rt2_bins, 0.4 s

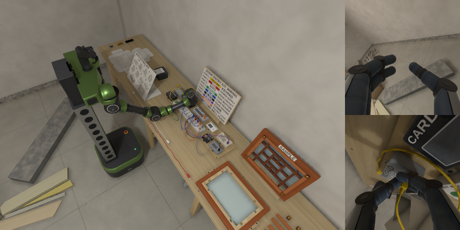R 741 -198 60, -2 69 -72, -78 -46 -42, 0, tips 0 -10 145, 12 -2 143, -12 16 147. L 14 767 178, -76 57 -30, 59 44 -68, 22, tips 0 20 145, 12 -20 147, -12 -19 147. Base. Camera -28 -1220 1360, 33 52 -79, 85 -53 0

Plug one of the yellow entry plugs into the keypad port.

0 128 121 138 128 128 128 214 128 121 129 128 142 131 128 135 128 128 128 120 130 81 144 210 128 128 128 128 128 128 128 128 128 128 128 128
